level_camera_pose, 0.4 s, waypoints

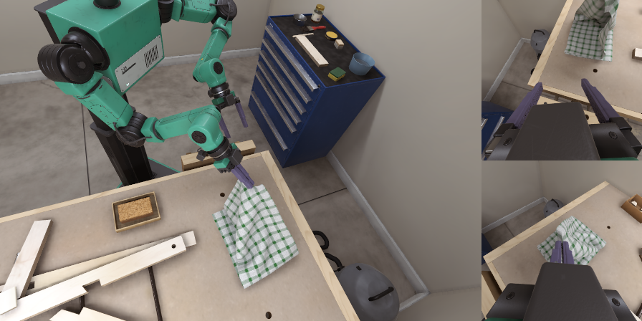R 122 666 365, 66 69 -29, -39 0 -92, 2. L 85 709 617, 47 73 -50, -73 0 -68, 80. Camera 897, 12 82 55, 99 -14 0
R531667341566569471461500408002 L521677404547573450427500432080

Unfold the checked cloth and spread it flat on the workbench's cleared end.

R517647339566569471461500408000 L509685394553568450431500428080
